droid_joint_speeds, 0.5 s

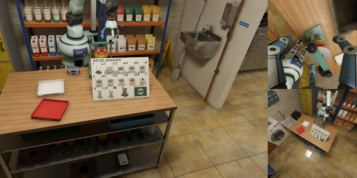R joints -14 18 93 -1 65 91, 479 121 318, -1 0 -100, 24 -97 0, 124, tips 0 -70 147, 61 35 147, -60 35 147. Torso joints 309. Base. Camera 1791 -581 879, -66 49 -57, 55 83 8

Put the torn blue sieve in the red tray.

[0.09, -0.25, 0.15, 0.01, 0.10, -0.40, 0.13, 0.000, 0.000, 0.000, 0.000, 0.000, 0.000, 0.000, 0.000, 0.000, 0.000, 0.000, 0.000, 0.000]
